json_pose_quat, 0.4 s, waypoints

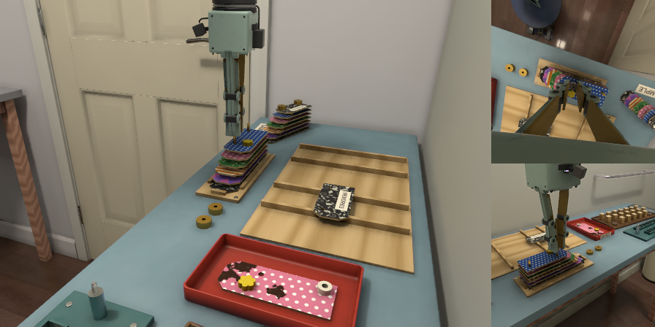R 499 539 1037, 0 0 -100, -18 98 0, 19. Camera 808 -215 1302, -32 86 -41, 94 35 1
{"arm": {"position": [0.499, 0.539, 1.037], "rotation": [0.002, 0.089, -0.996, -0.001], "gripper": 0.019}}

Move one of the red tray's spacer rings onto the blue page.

{"arm": {"position": [0.499, 0.539, 1.029], "gripper": 0.016}}
